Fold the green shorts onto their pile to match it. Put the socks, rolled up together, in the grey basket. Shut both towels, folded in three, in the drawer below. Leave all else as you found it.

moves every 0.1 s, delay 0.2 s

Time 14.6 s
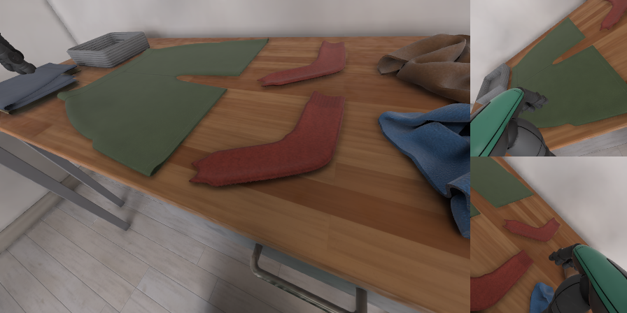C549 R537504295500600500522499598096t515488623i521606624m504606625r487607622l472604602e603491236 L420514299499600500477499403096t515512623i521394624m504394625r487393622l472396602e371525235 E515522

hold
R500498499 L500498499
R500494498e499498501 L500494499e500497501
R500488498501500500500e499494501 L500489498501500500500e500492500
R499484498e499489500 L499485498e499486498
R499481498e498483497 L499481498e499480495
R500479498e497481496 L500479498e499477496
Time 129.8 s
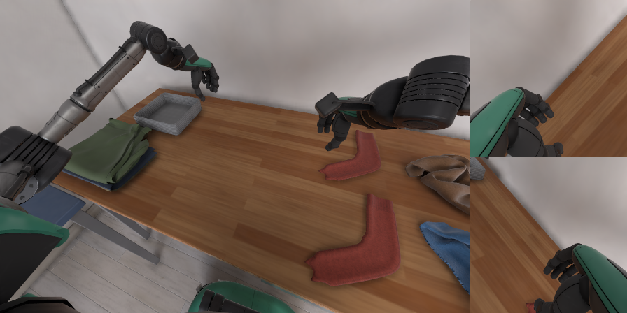C548 R551570329501599514502486599040t515519624i521574625m504575625r487575622l472577609e615512243 L475567383509599511440514421040t515481624i521426626m504426625r487426622l472423610e405552300 E517540

E455507
E420512
E394516
E386518
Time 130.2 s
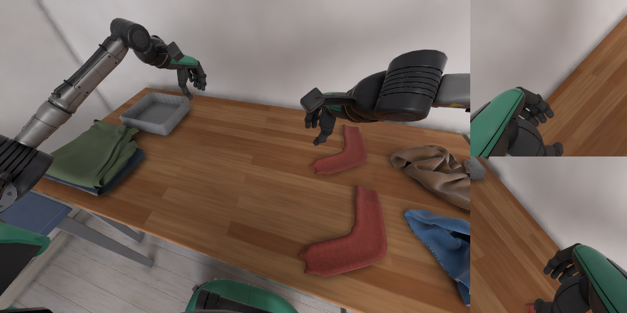C549 R536569336499599514487486598040t515519624i521574625m504575625r487575622l472577609e612511260 L453567378507599512452514413040t515481624i521426626m504426625r487426622l472423610e395552285 E509541

E397516
E427511
hold
hold
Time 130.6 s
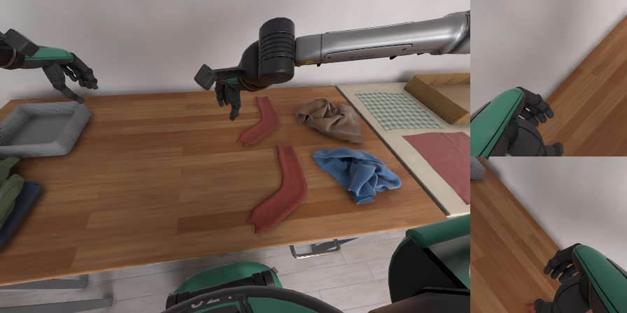C553 R491568342493599513450486585040t515519624i521574625m504575625r487575622l472577609e591510302 L398566348502599514490514401040t515481624i521426626m504426625r487426622l472423610e382551240 E485545

hold
hold
hold
hold
R501500501 L501500500
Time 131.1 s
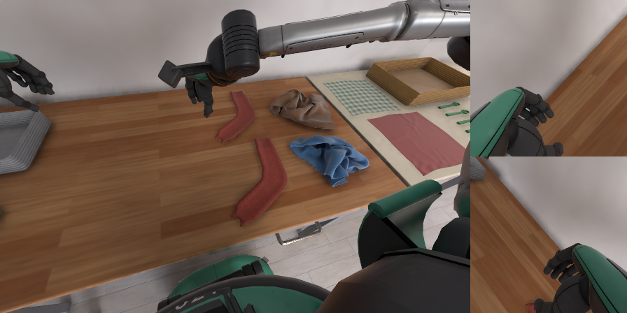C553 R480568341492599512442486580040t515519624i521574625m504575625r487575622l472577609e583510311 L387566339501599514499514401040t515481624i521426626m504426625r487426622l472423610e381550229 E480546

R504500505 L506500501500501500500
R507501512500501500500 L514501502500503500500
R512501520499502500500 L523502504499504500500
R516503526499502499500 L530504506499505501500i500499500m500499500r500499500
R519504531499502499500 L537506507499507501500
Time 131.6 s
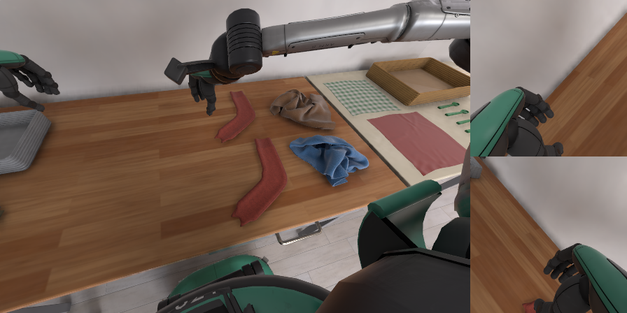C553 R482568345492599512443486581040t515519624i521574625m504575625r487575622l472577609e585510310 L391566339501599514497514401040t515481624i521426626m504426625r487426622l472423610e382551230 E480546

R520506534499502499500 L542507508499508500500
R521507535499503500500 L543508508499508500500
R520508534499503500500t500499500i500501500r500501500l500501500 L543509508499508500500t500501500
R519508533499503499500 L543510508499509500500
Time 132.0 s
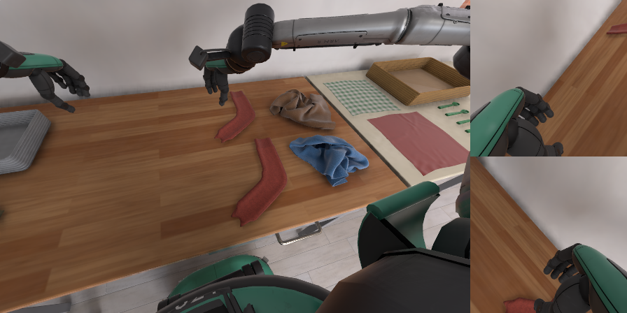C553 R490570358494599510445488583040t515519624i521574625m504575625r487575622l472577609e588513309 L407569342502599512487512402041t515481624i521425626m504425625r487425622l472423610e384553235 E480546

R517509532499503499500e498503501 L542511507498509501500
R516510531500503500500e496502502 L541511507499508501500
R515510530500503500500m500501500 L542512507499508500500i500499500m500499500r500499500l500499500
R514511529499503499500 L542513507499508500500e514504517
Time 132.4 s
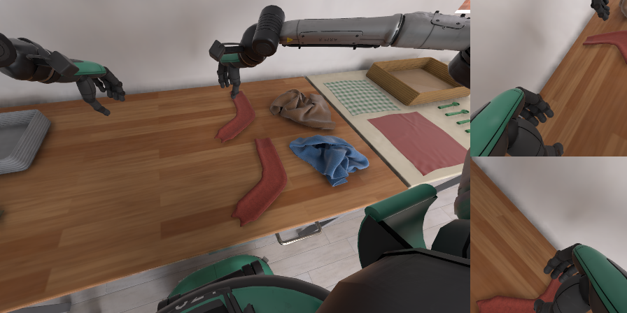C553 R498575374495600508449490586042t515519624i521575625m504575625r487576622l472577609e588515309 L428574346502600509473510404041t515481624i521425626m504425625r487425622l472423610e390557245 E480546

R512511528499503499500 L541513507499508500500
R511512527 L540513507499508500500
R510513526500502499500t500499500r500501500l500501500 L540514507499508500500t500501500
R509513526499503499500 L540514507499508501500
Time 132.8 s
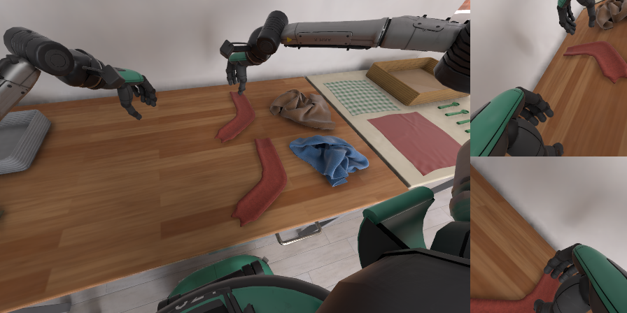C553 R504580387496600507452492587042t515519624i521575625m504576625r487576622l472577609e585518312 L445580349503600507461508408042t515481624i521424626m504424625r487424622l472422610e397559252 E480546

R507513524499503499500 L540515507499508501500
R507515523499503499500 L539516506499507500500
R506516523 L539517506500506500500
R505518522499502500500 L538519506500506501500
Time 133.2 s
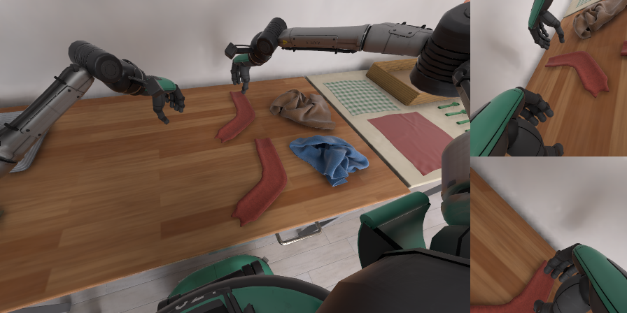C553 R507586397498600504456495590043t515518624i521575625m504576625r487577622l472578609e579521315 L462586352503600505451506413043t515482624i521424626m504424625r487424622l472422610e406561260 E480546

R505520521499502499500 L538520506499507501500
R505522520499502499500 L538522506499507500500
R504522519499502499500 L537522506500506500500
R503521516499502499500 L533521505500505500500
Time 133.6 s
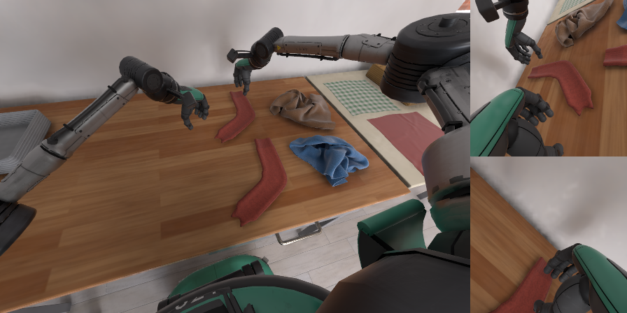C553 R509594405499600502458497591043t515518624i521575625m504576625r487577622l472578609e573525317 L477594354502600503444504417043t515482624i521424626m504424625r487424622l472422610e414563264 E480546

R501518513499502499500 L528518504500505500500e519501509
R500514510 L521514503500504500500e514499506
R500509507 L515510502500503500500
R500504503 L508504501
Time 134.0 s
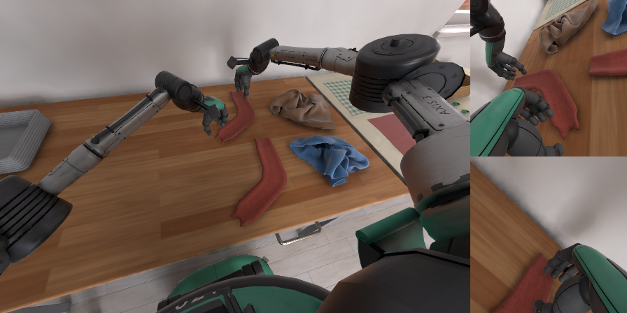C553 R509603412500600500460500592043t515518624i521575625m504576625r487577622l472578609e562534320 L491603356502600502437503423043t515482624i521424626m504424625r487424622l472422610e425564269 E480546

L503501499
R500500500
hold
hold
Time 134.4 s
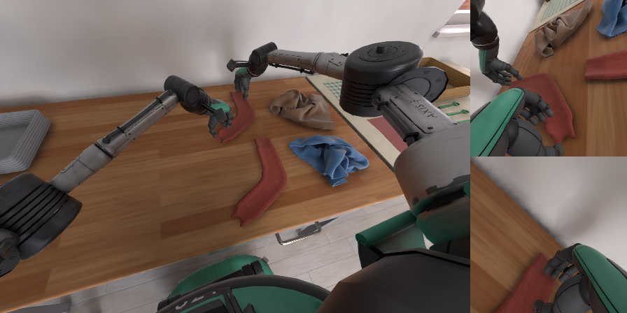C553 R509604413500600500460500592043t515518624i521575625m504576625r487577622l472578609e560535320 L493604357502600502436503423043t515482624i521424626m504424625r487424622l472422610e427565270 E480546

hold
hold
hold
R501499500
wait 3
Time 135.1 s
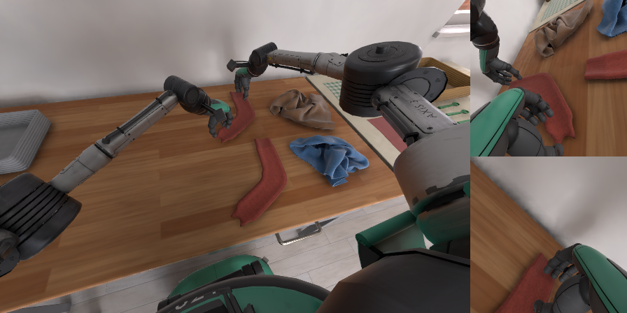C553 R510604414500600500460500592043t515518624i521575625m504576625r487577622l472578609e560535320 L493604357503600502436503423043t515482624i521424626m504424625r487424622l472422610e427565270 E480546

R500501500 L501501500
R499503500 L501504501500500501500
R498505501499501500500 L503507502
R498507502 L504508502
R498507501 L505508502
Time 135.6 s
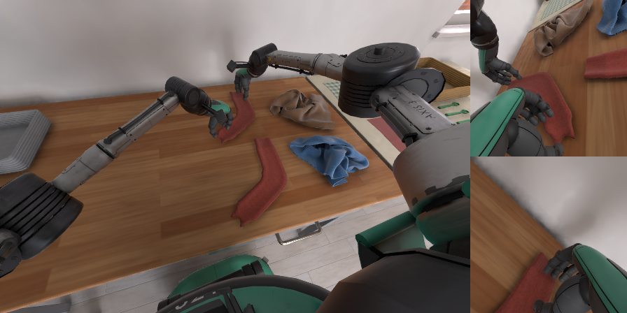C553 R509606414500600500461500592043t515518624i521575625m504576625r487577622l472578609e559536320 L494606357502600502436503423043t515482624i521424626m504424625r487424622l472422610e428565270 E480546

R498507501 L504508502
R499505501 L503506501
R498504501 L502504501
L502502501
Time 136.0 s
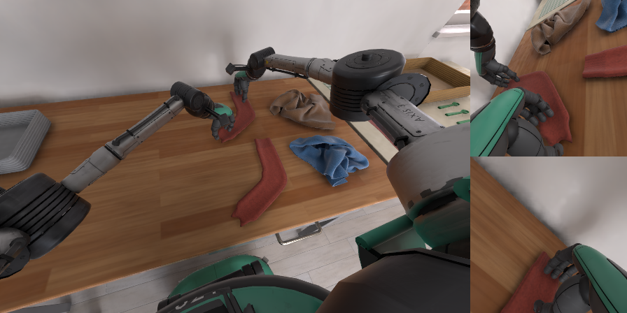C553 R508609414500600499461501592043t515518624i521575625m504576625r487577622l472578609e556539320 L495610358502600502436503423043t515482624i521424626m504424625r487424622l472422610e430566270 E480546

hold
L500500499500500501500
hold
L500499500
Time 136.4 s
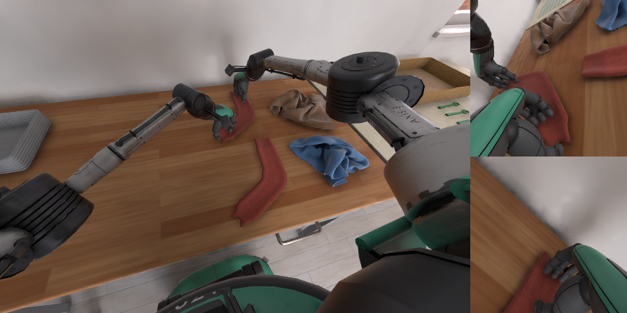C553 R508609415500600499461501592043t515518624i521575625m504576625r487577622l472578609e555539320 L496610358501600502436502423043t515482624i521424626m504424625r487424622l472422610e431566271 E480546

hold
R500501499 L500500500
R500502499 L500502500
R501502500 L500503500
R500502500 L500503500
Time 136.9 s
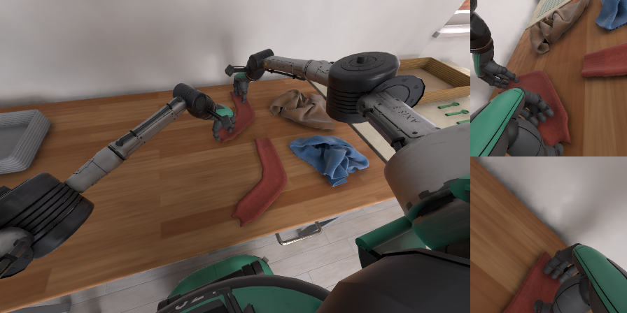C553 R508610414500600499461500592043t515518624i521575625m504576625r487577622l472578609e555539320 L496611358501600502436502423043t515482624i521424626m504424625r487424622l472422610e431566271 E480546

R500503500 L500503500
R500503500 L500503499
R500502500 L500502499
R500502499 L499502500
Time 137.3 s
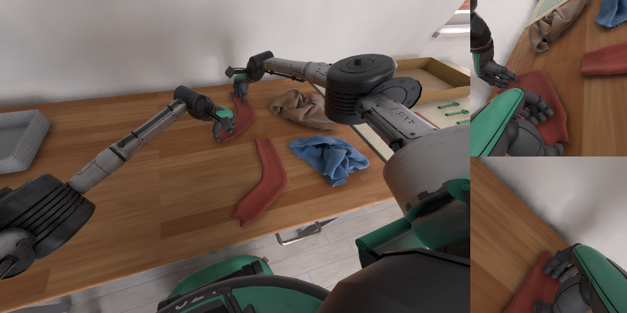C553 R508611415500600499461501592043t515518624i521575625m504576625r487577622l472578609e555540320 L496612358501600502436502423043t515482624i521424626m504424625r487424622l472422610e432566271 E480546

R500502499 L500503500
R500503500499500499500i500501500 L500503500m501500500
hold
L499503500
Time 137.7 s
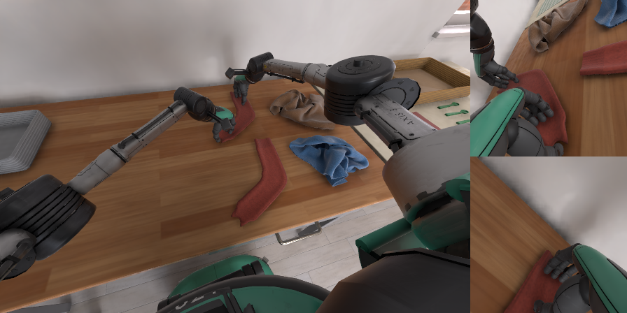C553 R508611415500600500461500592043t515518624i521576625m504576625r487577622l472578609e555540320 L496612359501600503436503423043t515482624i521424625m504424625r487424622l472422610e432566271 E480546

hold
R500504499 L500504500
hold
hold
Lt501500500
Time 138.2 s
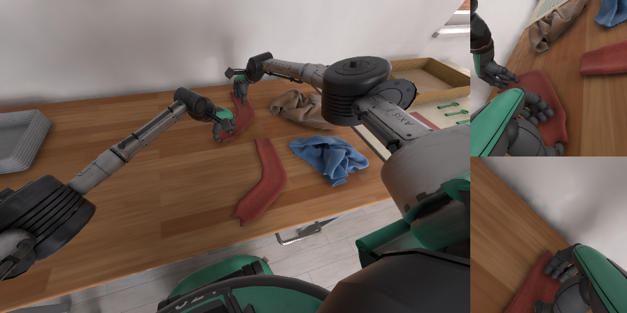C553 R508612415500600499461501592043t515518624i521576625m504576625r487577622l472578609e554541320 L496612359501600503436503423043t515482624i521425625m504424625r487424622l472422610e432566271 E480546

Rm500501501
Lm499499500
R500504500500500500500
R500504500501500501500t500502500i500498500m500498500r500497500l500498500 Lt501497500i500502500m500502500r500502500l500501499
R501504499t501507500i500498500r500494500l500494500 Lt501496500m500501500r500506500l500506499
R501504498t501515498i500493499m500497499 L500504501500500500500t501489498i500506499m500503499
Rt502526494i500488498m500493499r500496500l500496500 L501504502t502479496i500511498m500505499r500505500l500504500
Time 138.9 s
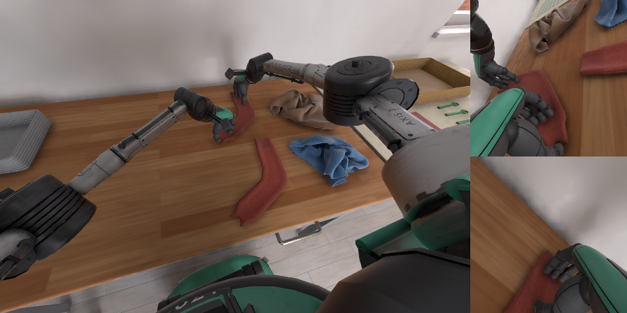C553 R508612415499600501461499592042t515518624i521575625m504575625r487575622l472577609e555540320 L496612359501600503436503423042t515482624i521425625m504425625r487425622l472423609e432566271 E480546

R501504499t503530490i500484496m500491498r500497500l500497500 Lt502478495i500512498m500506499l500502500
R501503499t502523492i500486497m500491498r500495500l500495500 L500503501500500500500t502476492i499515497m500508499r500503500l500503500
R501502498t501510497m500493499r500494500l500494500 L500502501t502481492i499514496m500509498r500505500l500505500
R501502498t500502500r500494500l500494500 L501503501t501488496m500508499r500506500l500506500
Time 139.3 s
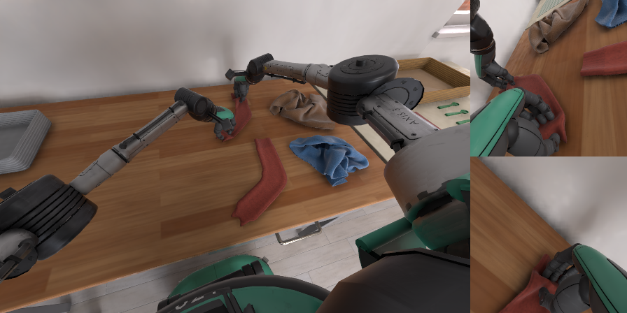C553 R508612414499600501461499592004t517545618i521561622m504567623r487569622l472571609e556540320 L496613359502600503436504423013t517461620i521435624m504431624r487431622l472428609e432566271 E480546

R501503498t500501500i500494499m500496500r500495500l500495500 L501502501500500500500t500494499i500509498r500506500l500506500
R501504498t500500501r500496500l501496500 L501503501m500503500r500505500l500505500
R501504498t500503500i499494499m500497500r500497500l501497500 L501503502t501493498i500510498m500503500r500504500l500504500
R501504498t500505499i499493498m500497500r500497500l500497500 L501504502500500500500i500510497m500503500r500503500l500504500
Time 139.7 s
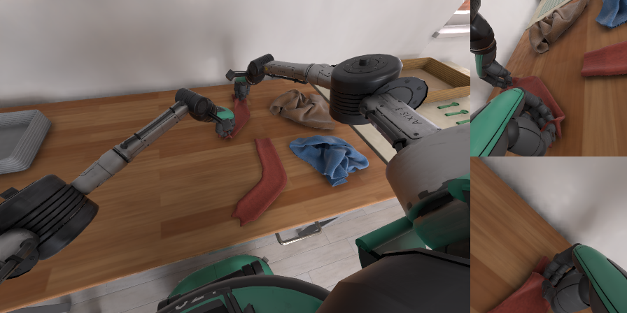C553 R509612414499600501461499592000t517547618i521560623m504562623r487563622l472565609e557540320 L497613360502600504436504423000t517453618i520439623m504439623r487437622l472435609e433566271 E480546

R502505498t501509497i499491498m500496500r500497500l500497500 L501504502t501489496i500512497m500504500r500503500
R502505498t501511495i500488496m500495499 L501504502500500500500t501488494i500513496m500504499l500503500
R502505498t502514494i500486496m500495499r500498500l500498500 L502504502t501485493i499514495m501504499r500502500
R502506498t502516492i500485495m501494498r500498500l500498500 L502504502500500500500t502483492i499515495m501505499r500503500l500502500
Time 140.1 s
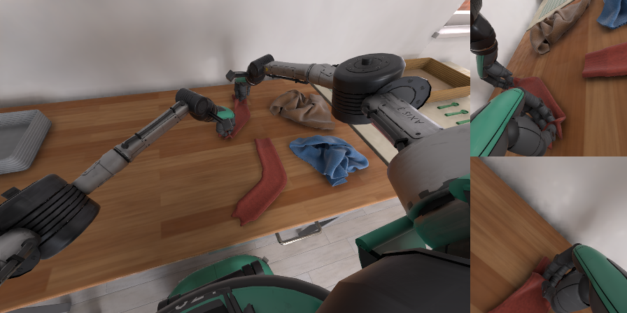C553 R509612413499600501461498592000t517547619i520560624m504558623r487558622l472560609e559539320 L497613361503600504436505423000t517454619i521441624m504443623r487442622l472440609e433566271 E480546

R502506497t502517491r500498500l500498500
Rt502518491i499484494m501494498r500497500l500497500 L501504502500500500500t502482491i500517494l501502500
R501505498 L501504502t502480490i500518493m500505498r500502500l501502500
Ri498483494 Ll500502500
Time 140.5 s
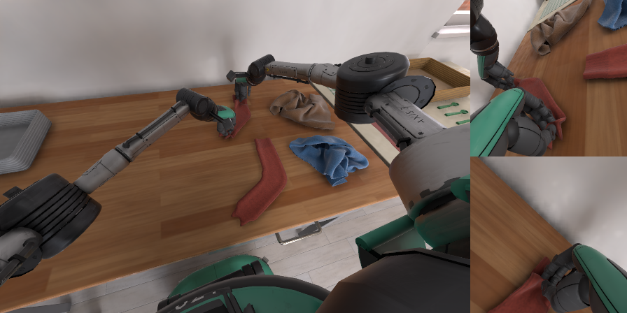C553 R509612413499600501461498592000t517547620i522559625m505557623r487556622l472558609e560539320 L498613361503600505436506423000t517454620i520441625m505445623r487445622l472442609e434566272 E480546

Rt502519490m500493497r500499500l500499500 Ll500502500
Rr500499500l500499500 Lm500505498r500501499
Ri498482493m500493497 Lt501480490
Rt502520490r500499500l500499500 Lr500501500
R502505499 Li497519493l500501500
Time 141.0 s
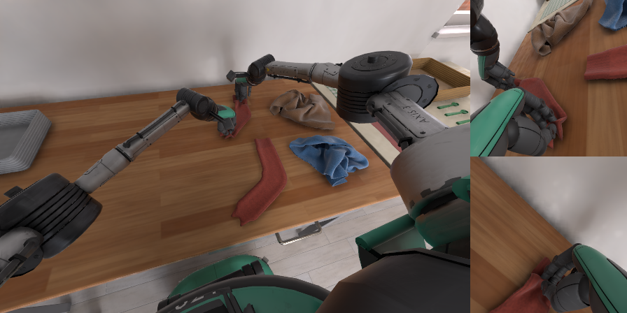C553 R509612413499600501461498592000t517547620i521559625m505556624r487554622l472555609e560539320 L498613362504600505436506423000t518453620i523441625m504446623r487447622l472445609e434566272 E480546

Rm500493497r500499500l500499500 Lm500505498r500501500
Rt503520489i500481492 Lt501480489
L499504501t502479489i498520492m500505498r500501500l500501500
Rm501493497r500499500 L499504501i499520492r500501500
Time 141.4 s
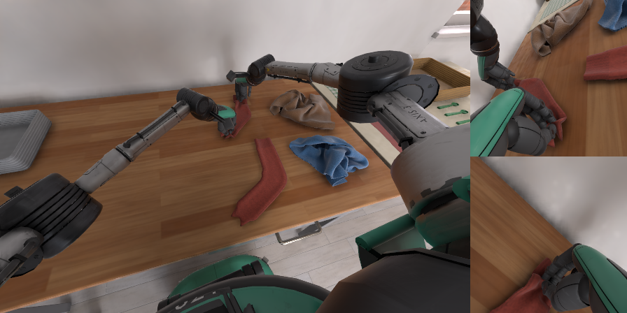C553 R509612412499600501461498592000t516548620i520559625m504555624r487553622l472554609e560538320 L498612362504600505436506423000t517453620i521441626m504447623r487448621l472446609e434566272 E480546

Lm501505498
Rl500499500 Lt503478489r500501500
Rt502521489
L500504500l500501500
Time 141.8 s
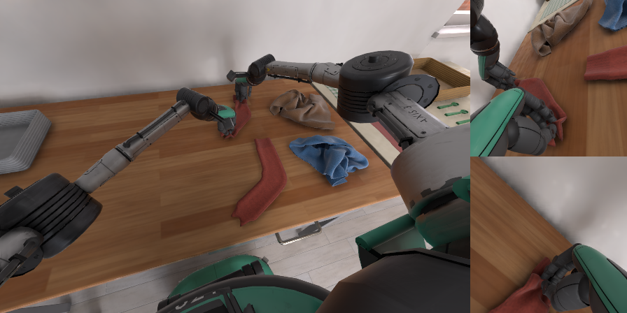C553 R509612412499600501461498592000t517548620i522559625m505554624r487552622l472554609e560538320 L498612362504600505436506423000t518453621i523441626m504447624r487449622l472447609e434566272 E480546

R501502499 L500502500t501478488i497521491m500506497r500501500
R500499499i498480492m500493497 L500498500
R500493500 L500493500
R500487499 L500487500i490517493m500505498r500501500l500501500
R500481499r500499500 L500482500
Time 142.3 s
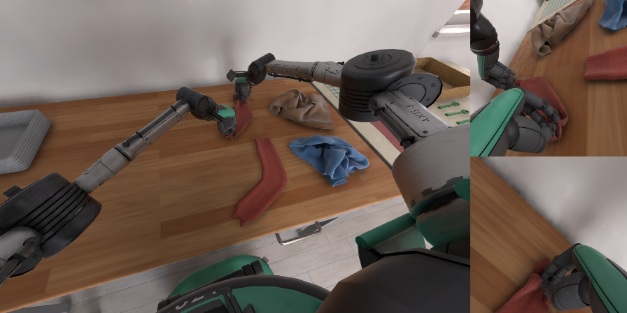C553 R509610412500600500461499592000t516548621i520559626m504554624r487552622l472553609e561537319 L498611361503600505436506423000t519451620i530445625m504449623r487450622l472448609e434566271 E480546

R500479499 L500480500
R501479499l500499500 L501481500i496520491m501505498
R500479499 L501481500t503480489i497521491
R500481499 L501482500
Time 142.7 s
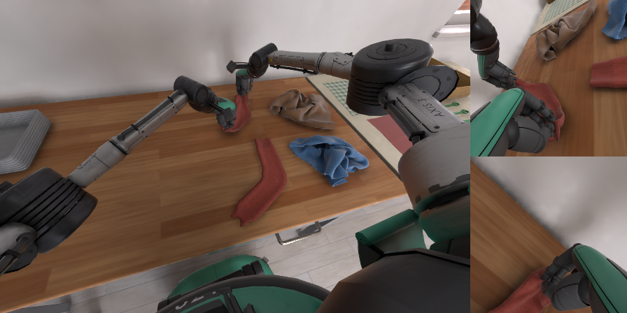C553 R509603412500600501461499592000t516548621i520559626m504554624r487551622l472553609e563534320 L498604361503600505436506423000t516450620i522442626m503449623r487450622l472448609e433564272 E480546

R500483500t503522488m501493497 L500485499
R500488499 L500488499r500501500l500501500
R499491499 L500492500i496522491
R500496500 L500496500
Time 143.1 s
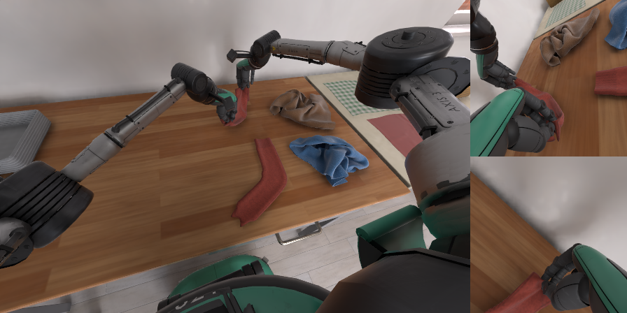C553 R509596411500600501461499592000t516548621i520559626m504554624r487551622l472552609e565530319 L498597361503600505436506423000t516449620i524442626m504449623r487451622l472449609e432561273 E480546

hold
Lm501506498
hold
hold
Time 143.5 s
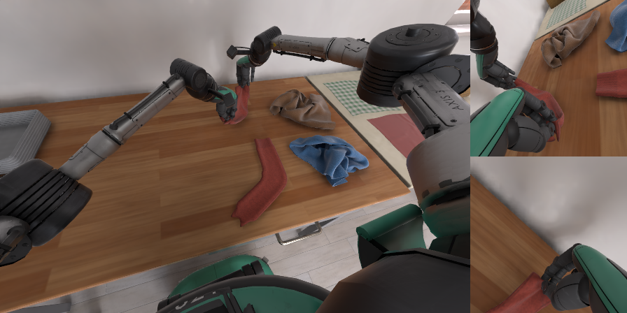C553 R509594411500600501461499592000t516548621i520559626m505554624r487551622l472552609e565529319 L498596361503600505436506423000t516450620i523442627m504449623r487451622l472449609e432561274 E480546

hold
B498500499
B491501498
B480503497
B469505495
B458507493
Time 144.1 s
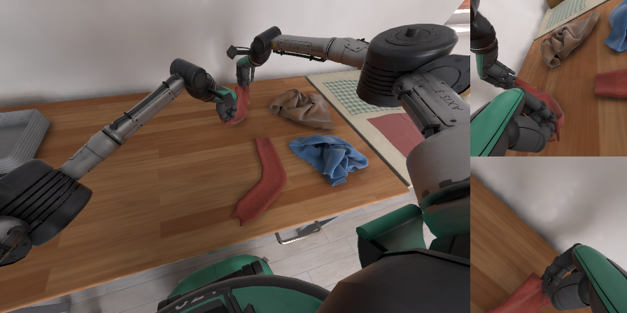C553 R510595411500600500461500592000t516548621i520559626m505554624r487551622l472552609e566529318 L498596361503600504436505423000t516450620i523442627m504449623r487451622l472449609e432560272 E480546

B449509491
B442510490
B438511489
B435511489
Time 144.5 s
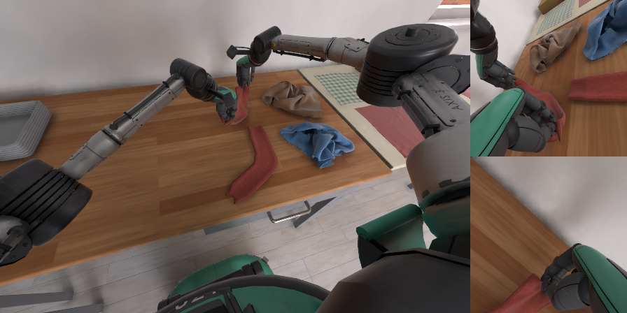C553 R509594411500600500461500592000t516548621i520559626m505554624r487551622l472552609e566529316 L498596361503600505436506423000t516450620i523442627m504449623r487451622l472449609e433561270 E480546

B435511489
B437511489
B442510490
B449509491
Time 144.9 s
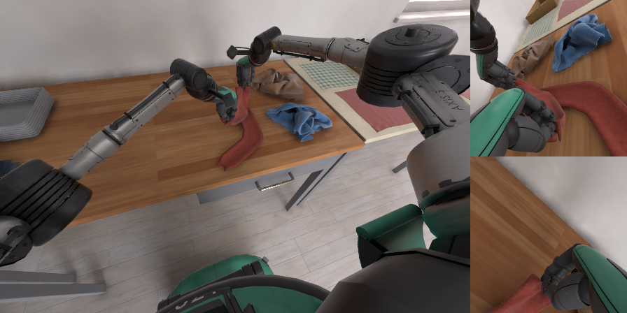C553 R509594411500600501461499592000t516548621i520559626m505554624r487551622l472552609e566529316 L498596361503600505436506423000t516450620i523442627m504449623r487451622l472449609e433561271 E480546

B458507493
B468505495
B480503497
B491502498
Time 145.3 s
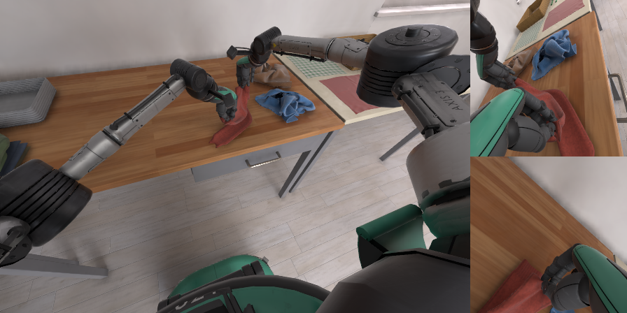C553 R509594412500600501461499592000t516548621i520559626m505554624r487551622l472552609e565529320 L498596362503600505436506423000t516450620i523442627m504449623r487451622l472449609e432561274 E480546

hold
hold
hold
hold
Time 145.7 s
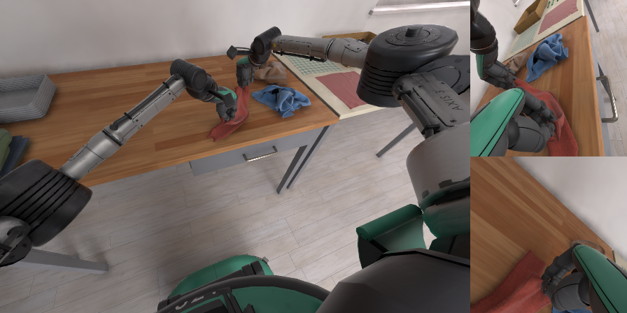C553 R509594411500600501461499592000t516548621i520559626m505554624r487551622l472552609e565529320 L498596361503600505436506423000t516450620i523442627m504449623r487451622l472449609e432561274 E480546

hold
hold
hold
hold
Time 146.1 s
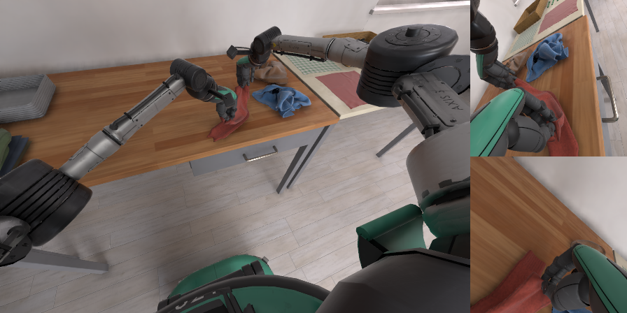C553 R509594411500600501461499592000t516548621i520559626m505554624r487551622l472552609e565529320 L498596361503600505436506423000t516450620i523442627m504449623r487451622l472449609e432561274 E480546

E503492
E511473
E520451
E524442
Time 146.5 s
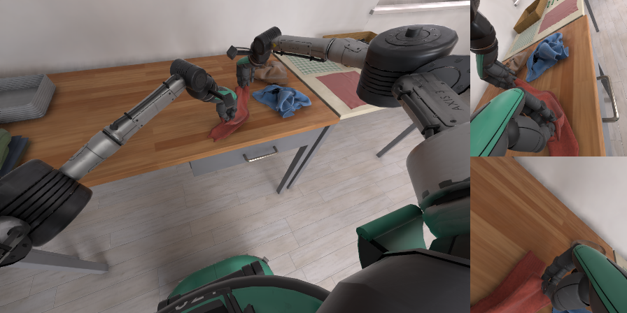C553 R510594411500600500461499592000t516548621i520559626m505554624r487551622l472552609e566529319 L498596361503600505436506423000t516450620i523442627m504449623r487451622l472449609e432561274 E480545

E519454
hold
hold
hold
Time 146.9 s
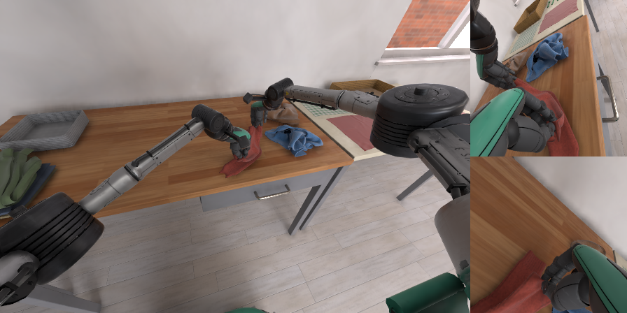C541 R526598407500600501470499595000t516548621i520559626m505554624r487551622l472552609e574533310 L510600358503600505429506429000t516450620i523442627m504449623r487451622l472449609e436565276 E485533

hold
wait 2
R500499503 L500499503
R501499507501501500500 L500499507
R501500511501503500500 L500500511e506490505
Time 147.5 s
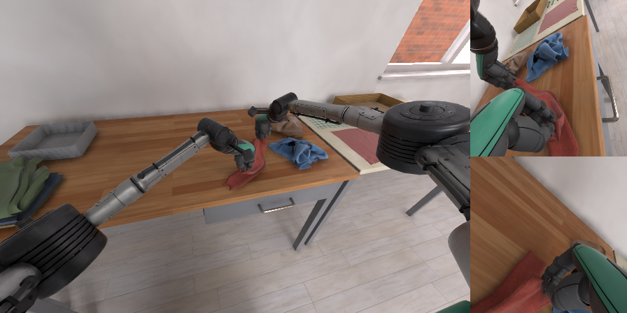C539 R528599406500600501471499596000t516548621i520559626m505554624r487551622l472552609e574534309 L511601358503600504429506430000t516450620i523442627m504449623r487451622l472449609e437565277 E486532

R502501514502504500500 L499501514e506485507
R500501514502504501500 L499501515e507484507
R500502513502504501500 L499501514e508486506
R500503510503504500500 L498502511e506489505
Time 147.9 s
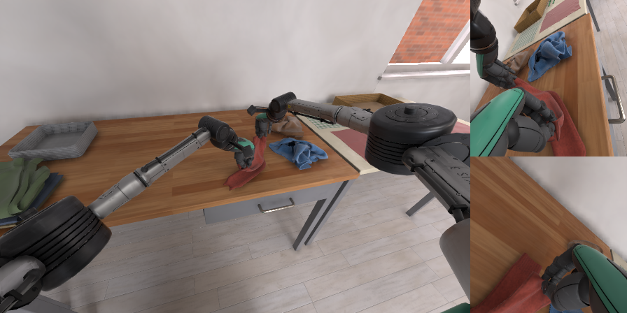C539 R528599411499600502475498597000t516548621i520559626m505554624r487551622l472552609e568537310 L511601363503600504429505430000t516450620i523442627m504449623r487451622l472449609e440560279 E486532

R500504506503504500500 L498503506e503493503
R499507501502503500500 L497506501e498499501
R498510498502502500500 L497509498500501500500e495501500
R496514496502501500500 L495513496e492501499
